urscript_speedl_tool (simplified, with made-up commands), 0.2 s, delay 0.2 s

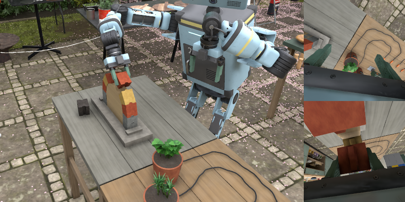R -112 681 1198, 31 79 -52, 86 0 52, 55. L 230 552 1054, 0 100 0, 75 0 -66, 110. Base. Camera 1771, 2 55 84, 100 -3 0

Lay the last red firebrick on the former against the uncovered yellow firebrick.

right: speedl(in_tool([0.031, -0.005, 0.047, 0.00, 0.00, 0.00]), a=5)
right: rq_move(151)
left: speedl(in_tool([0.000, 0.000, 0.000, 0.00, 0.00, 0.00]), a=5)
left: rq_move(0)
set_base([0.000, 0.000, 0.00])
